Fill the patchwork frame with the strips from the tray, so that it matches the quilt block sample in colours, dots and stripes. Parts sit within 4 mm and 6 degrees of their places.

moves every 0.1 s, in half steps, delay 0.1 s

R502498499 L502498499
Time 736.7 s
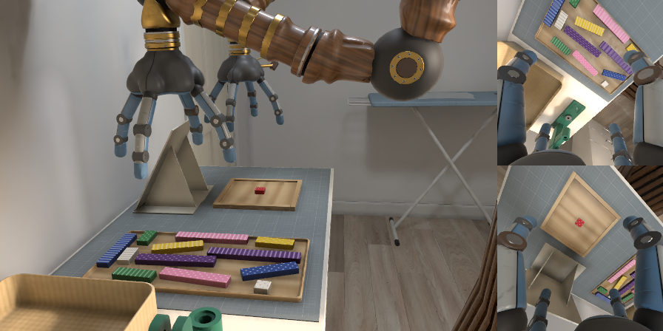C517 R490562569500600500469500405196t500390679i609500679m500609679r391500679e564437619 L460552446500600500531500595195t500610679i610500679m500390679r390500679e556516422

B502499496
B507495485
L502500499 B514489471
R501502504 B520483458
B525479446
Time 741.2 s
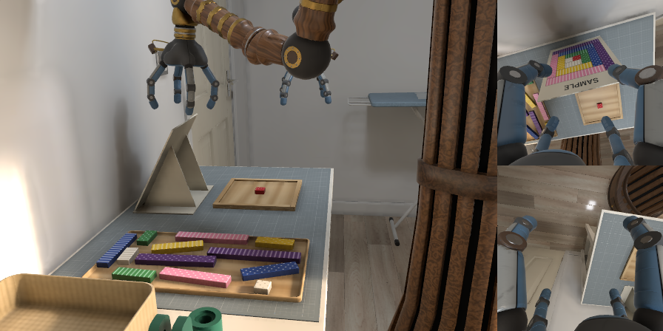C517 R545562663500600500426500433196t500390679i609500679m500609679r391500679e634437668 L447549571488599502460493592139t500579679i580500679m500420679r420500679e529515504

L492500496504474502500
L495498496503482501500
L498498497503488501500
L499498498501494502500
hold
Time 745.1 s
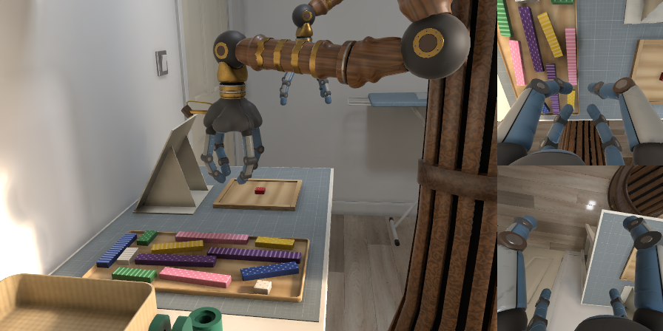C517 R545562663500600500426500433196t500390679i609500679m500609679r391500679e634437668 L485583499497600501445498584047t500533679i533500679m500467679r467500679e576511443

L523552441e525484476
L520554441499500498500e523484480
L520556441e518486483
L521556445e516488484
L518550452502500499500e511492488
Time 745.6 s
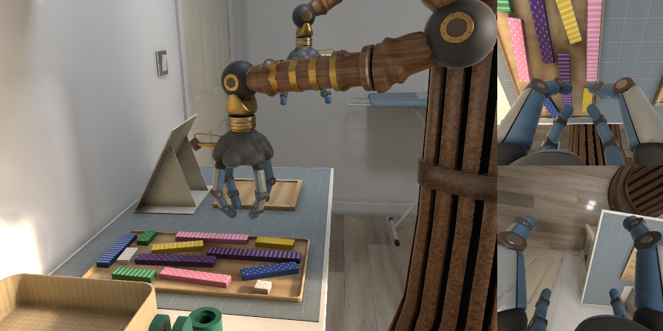C517 R545562663500600500426500433196t500390679i609500679m500609679r391500679e634437668 L491598483499600500445499584047t500533679i533500679m500467679r467500679e583506437

L513540458e504494492
L509530470500500500500
L508520480
L505510489
hold
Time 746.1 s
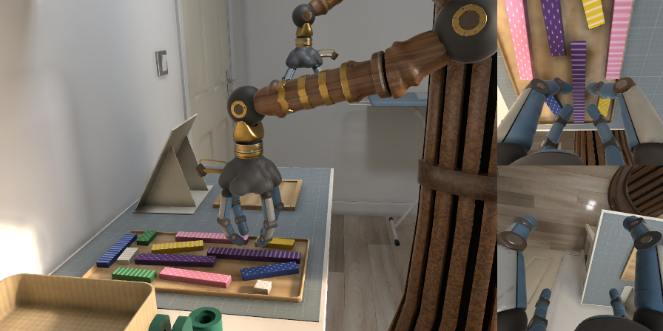C517 R545562663500600500426500433196t500390679i609500679m500609679r391500679e634437668 L495609474500600501445499584047t500533679i533500679m500467679r467500679e585504434

hold
hold
L501514497499500498500
L501528497
L500528500
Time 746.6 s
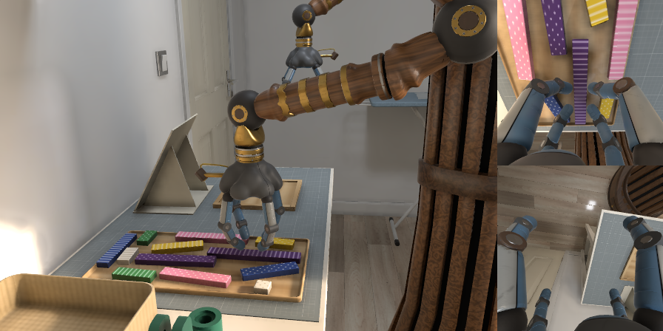C517 R545562663500600500426500433196t500390679i609500679m500609679r391500679e634437668 L495612473500600500445500584047t500533679i533500679m500467679r467500679e584505435

L500524500
L502518499
L502510499
hold
L501500497
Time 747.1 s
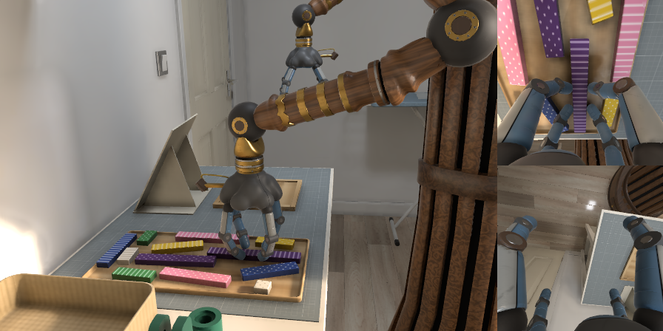C517 R545562663500600500426500433196t500390679i609500679m500609679r391500679e634437668 L495616474500600500445500584047t500533679i533500679m500467679r467500679e583506437

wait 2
Lt500497500i497500500m500502500r502500500
Lt500492500i495500500m500508500r508500500
Li495500500m500510500r504500500
Li495500500m500505500r505500500
Lt500499499i498500499m500502499r502500499
Lt500497498i495500498m500505497r505500498
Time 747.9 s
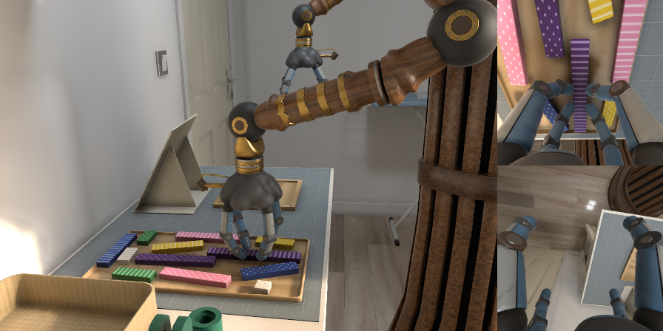C517 R545562663500600500426500433196t500390679i609500679m500609679r391500679e634437668 L495616474500600500445500584035t500527679i528500679m501472679r472501679e583506437

hold
Lm499504498
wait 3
L502496499
L501484497e500498493
L500470500i497501498e502494489
L504458514500506500500e502494489
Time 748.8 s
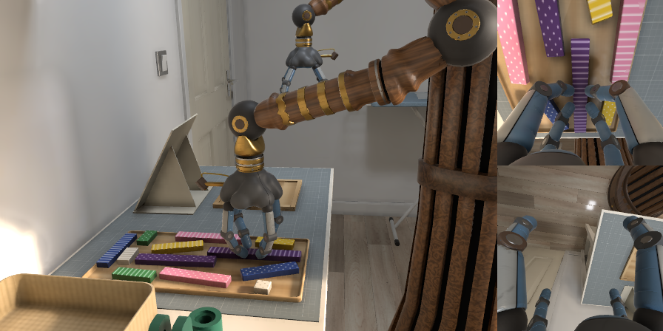C517 R545562663500600500426500433196t500390679i609500679m500609679r391500679e634437668 L495614473500600500445500584033t500526678i527499679m501473678r473502679e584505435

L510452532500514500500e499494488
L515460555500524500500e491498489
L521472570500532500500e480504492
L524484578500536500500e473508496
L524492578501536497500e468512502
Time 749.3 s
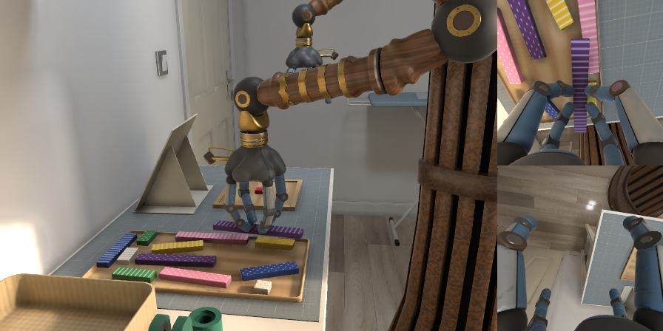C517 R545562663500600500426500433196t500390679i609500679m500609679r391500679e634437668 L498604485500600500460500592033t500526678i527499678m501473678r473502679e583504432

L522496579502534499500e465514509
L522498579502534499500e465516512
L524498578502536499500e462518516
L524500578502536499500e461518521
L524500578502534499500e460520527
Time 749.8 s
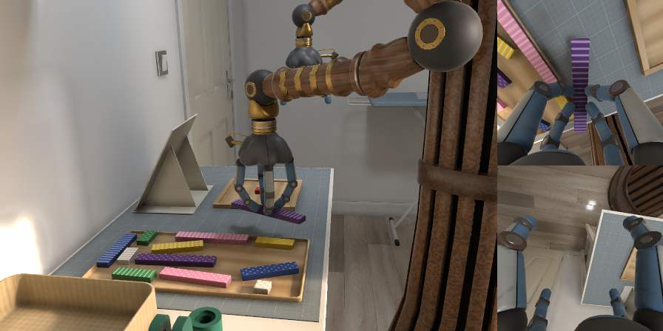C517 R545562663500600500426500433196t500390679i609500679m500609679r391500679e634437668 L505603510500600500497500600033t500526678i527499678m501473678r473502679e572508435

L524500578502534499500e461520531
L524498578502536499500e461520536
L522498579502536499500e462520540
L522500576502534499500e464520543
L522498576502534499500
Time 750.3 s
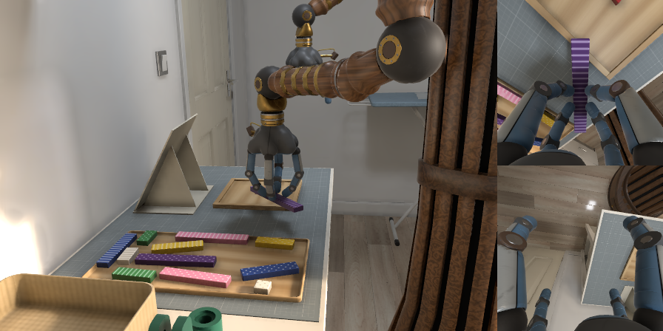C517 R545562663500600500426500433196t500390679i609500679m500609679r391500679e634437668 L511603532501600500531500595033t500526678i527499678m501473678r473502679e561514444

L522498576502534499500
L524498578503536501500
L524498578503536501500
L522498579502534499500
L522502579502534499500
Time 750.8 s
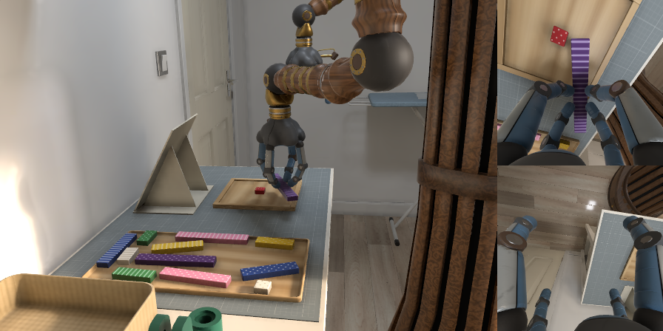C517 R545562663500600500426500433196t500390679i609500679m500609679r391500679e634437668 L517603554501600500561499579033t500526678i527499678m501473678r473502679e554518459

L521506575502534499500
L520512566502530499500
L517518554503524501500
L512522535503518501500
L505520518502510499500
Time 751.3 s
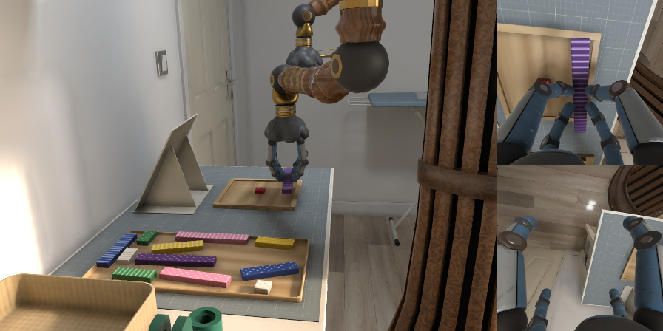C517 R545562663500600500426500433196t500390679i609500679m500609679r391500679e634437668 L523607573501600500581499559033t500526678i527499678m501473678r473502679e550520474

L502512506
L500502500501500502500
hold
hold
L496498486503502498500
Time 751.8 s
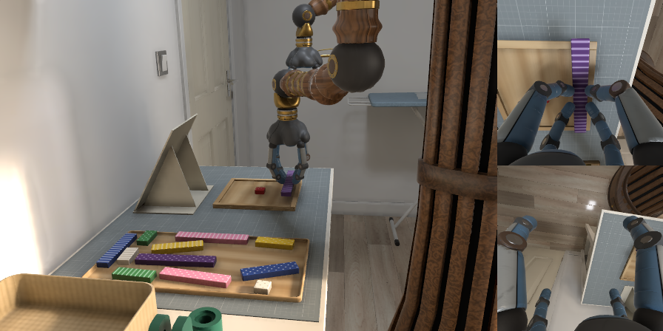C517 R545562663500600500426500433196t500390679i609500679m500609679r391500679e634437668 L523609575501600501582499557033t500526678i527499678m501473678r473502679e550520475

L493498476505504497500
L494500477
L497504485502500499500
L500512493503500498500
L501516497504500499500
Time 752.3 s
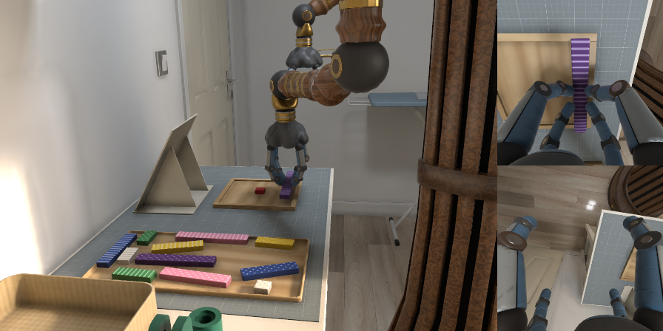C517 R545562663500600500426500433196t500390679i609500679m500609679r391500679e634437668 L522610571503600503583496555033t500526678i527499678m501473678r473502679e551520470

L501514497
L499512496
L498508494
L500502493
L500504493498500501500
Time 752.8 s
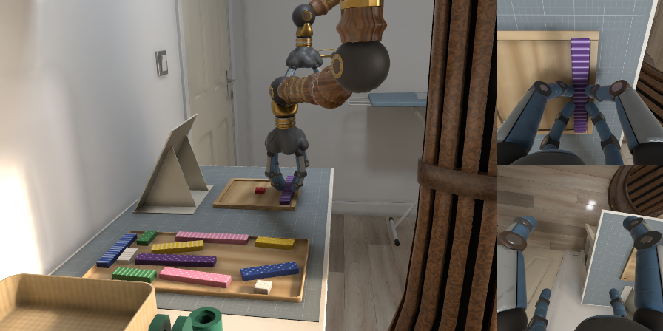C517 R545562663500600500426500433196t500390679i609500679m500609679r391500679e634437668 L522614571503600505583495555033t500526678i527499678m501473678r473502679e551519470

L501506497496500501500
L504506499496500501500
L507502500
L504500499498500501500
hold
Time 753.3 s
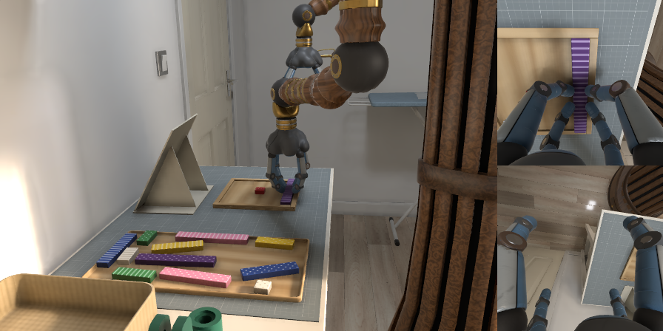C517 R545562663500600500426500433196t500390679i609500679m500609679r391500679e634437668 L523615570502600502583497556033t500526678i527499678m502473678r473502679e550520471

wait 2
L501500497t500499500i498502499m498502499r503498499
Lt500502500i501502500m498499499r499498499
Lt500506501i505502501m498495500r496498500
Lt500507501i506502501m498494501r494498501
Lm499494501r495499501
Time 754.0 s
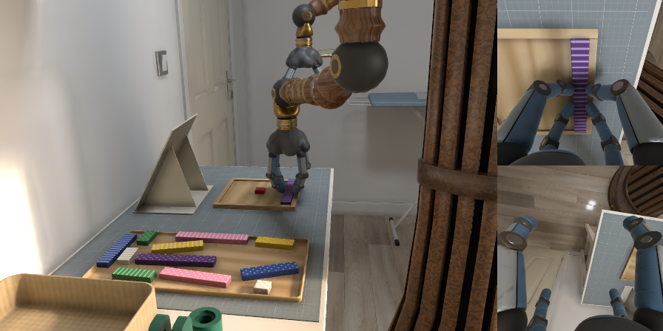C517 R545562663500600500426500433196t500390679i609500679m500609679r391500679e634437668 L523615570502600501583498556041t500531679i531500679m500470678r470500678e550520472

Li502500500m500497500
Lm500499500
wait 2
L501484497
L499468496
L489458481500508500500
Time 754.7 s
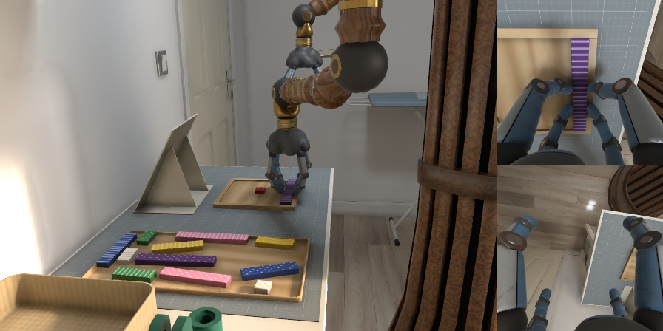C517 R545562663500600500426500433196t500390679i609500679m500609679r391500679e634437668 L523613570502600501583497556046t500533679i532500679m500467679r467500679e551520471

L475456463500516500500
L459464443500524500500
L448474426500530500500e499494455
L443484418500534500500e496492452
L443494418500536500500
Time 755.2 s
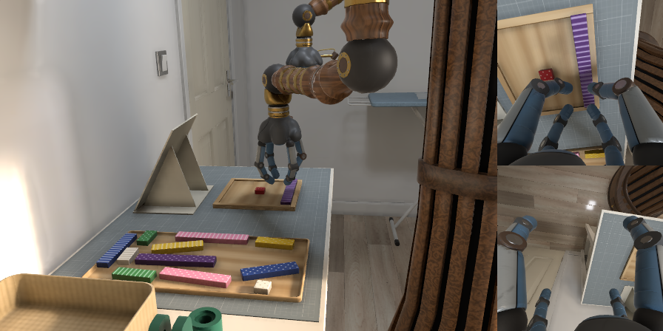C517 R545562663500600500426500433196t500390679i609500679m500609679r391500679e634437668 L513603557502600502593497537046t500533679i533500679m500467679r467500679e552518458

L443498418498534501500
L443500418499534503500
L443500418499534503500
L443500418500534500500
L444500420500534500500e490490463
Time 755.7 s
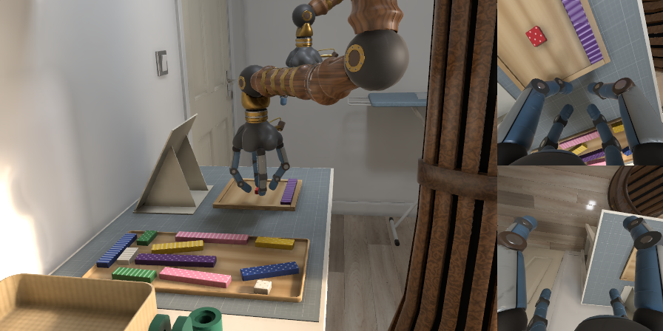C517 R545562663500600500426500433196t500390679i609500679m500609679r391500679e634437668 L497603535502600501600498504046t500533679i533500679m500467679r467500679e553515447

L443500418499534503500e486488461
L444500420499534503500e488488465
L444500420498534501500e489488469
L444498420500536500500e484488470
L444498420501534502500e483486468
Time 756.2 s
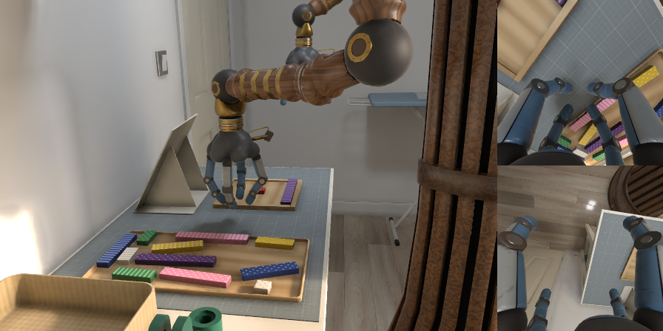C517 R545562662500600500426500433196t500390679i609500679m500609679r391500679e634437668 L483603515502600500597498474046t500533679i533500679m500467679r467500679e550512438

L445500419499534503500e480486467
L445500419499534503500e478484467
L444500420501534502500e472482466
L444500420500534500500e468480466
L445502419498534501500e465480466
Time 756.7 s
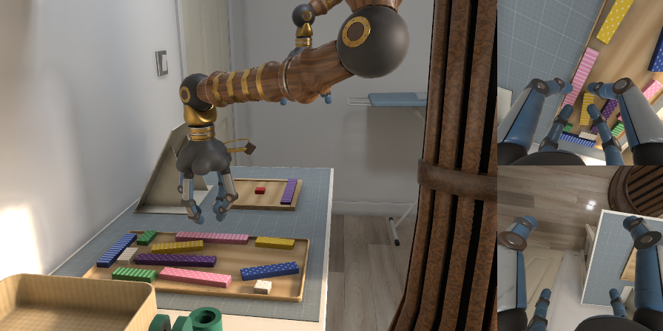C517 R545562662500600500426500433196t500390679i609500679m500609679r391500679e634437668 L466603491501600500581499441046t500533679i533500679m500467679r467500679e543506426

L445504421499534503500e465478466
L453512430499530503500e465478470
L462518444499524503500
L475522463501516502500
L488520479501508502500
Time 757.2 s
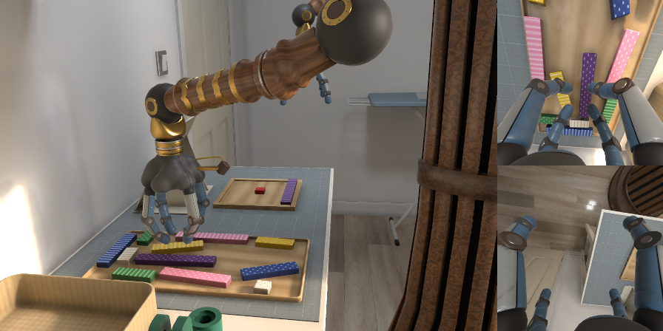C517 R545562662500600500426500433196t500390679i609500679m500609679r391500679e634437668 L452607472501600500561499421046t500533679i533500679m500467679r467500679e534501419

L497512492
L501502497498500501500
hold
hold
hold
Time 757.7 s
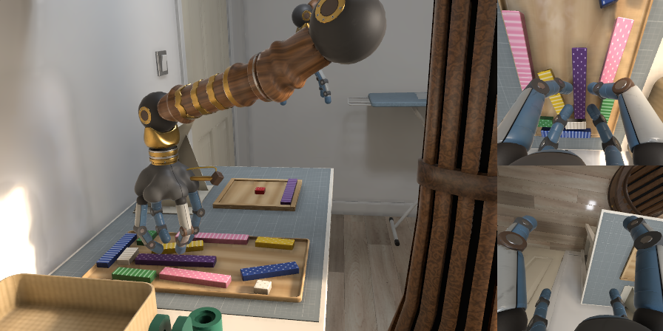C517 R545562662500600500426500433196t500390679i609500679m500609679r391500679e634437668 L451609471500600499560499420046t500533679i533500679m500467679r467500679e534501419

hold
L503500501
L504500502
hold
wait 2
L503512498
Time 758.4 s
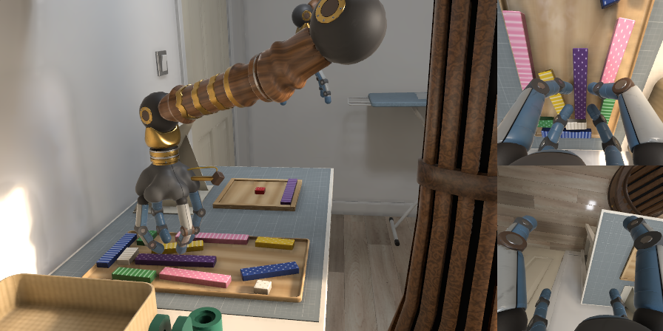C517 R545562662500600500426500433196t500390679i609500679m500609679r391500679e634437668 L451609471500600499560499420046t500533679i533500679m500467679r467500679e534501419

L503524498501500502500
L502528499
L502524499
L502516499
L502508499
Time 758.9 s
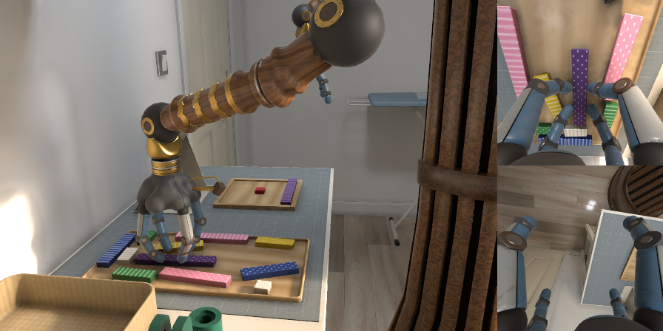C517 R545562662500600500426500433196t500390679i609500679m500609679r391500679e634437668 L451615471500600500560500420046t500533679i533500679m500467679r467500679e533502421

L502502499
hold
hold
hold
Lt500495500i495500500m500505500r505500500
Lm500510500
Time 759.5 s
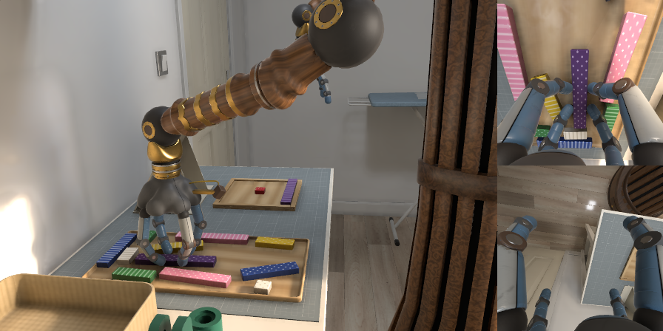C517 R545562662500600500426500433196t500390679i609500679m500609679r391500679e634437668 L451616471500600500560500420044t500532679i532500679m500468679r468500679e533503422

Lt500495500i495500500m500505500r506500500
Lt500495500i495500500m500505500r506500500
Lt500495500i495500500m500501500r501500500
Lt500497498i495500497m500506497r505500497
Lm500507497
Li496501497
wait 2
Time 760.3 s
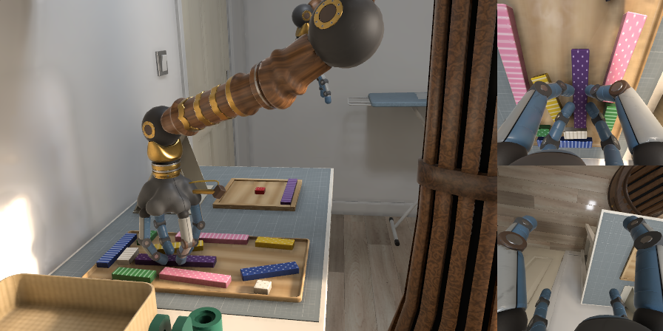C517 R545562662500600500426500433196t500390679i609500679m500609679r391500679e634437668 L451616471500600500560500420033t500526678i527499678m502474679r473502679e533503422

hold
L502496499
L502482499
L504468502
L510456515
L517450532
L530458555
